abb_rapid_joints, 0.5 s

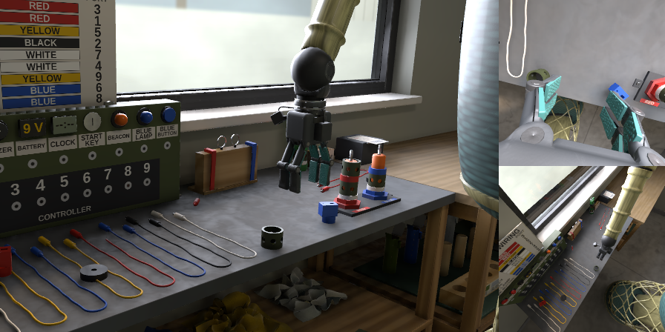R joints 122 26 18 127 -97 -30 98, 540 -213 112, 0 0 -100, -21 -98 0, 80. Torso joints 844. Base. Camera 5 784 423, 54 -80 -24, -82 -57 5
MoveAbsJ [122.1,26.3,18.4,127.4,-97.5,-29.9,98.3], vmax, fine, tool0;
g_MoveTo 79.6;
Set_torso [843.8];
Set_base [0.0,0.0,0.0];

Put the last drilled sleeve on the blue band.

MoveAbsJ [114.2,17.9,26.3,123.6,-100.8,-31.6,110.2], vmax, fine, tool0;
